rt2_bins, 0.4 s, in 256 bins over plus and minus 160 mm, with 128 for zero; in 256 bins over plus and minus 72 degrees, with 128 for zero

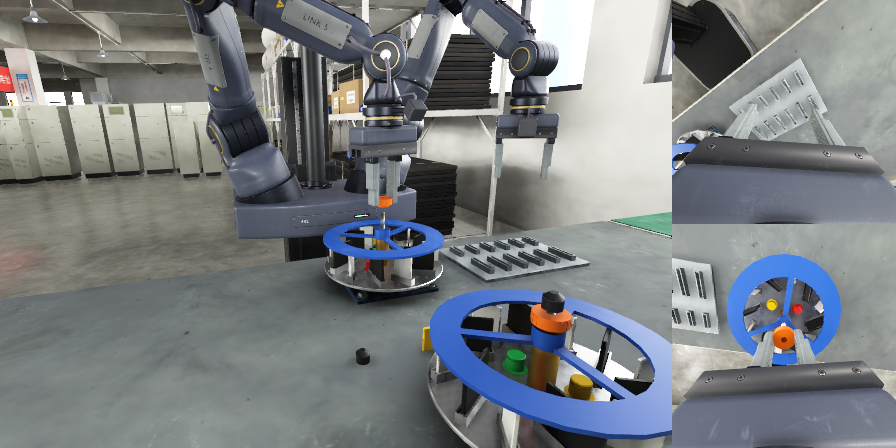R 391 24 160, 0 0 -100, 24 -97 0, 29. L 332 367 171, 0 0 -100, 62 78 0, 77. Base. Camera 976 -228 296, -92 26 -28, 28 96 -3

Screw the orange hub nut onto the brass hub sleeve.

0 128 129 123 128 128 128 253 128 128 128 128 128 128 76 128 128 128
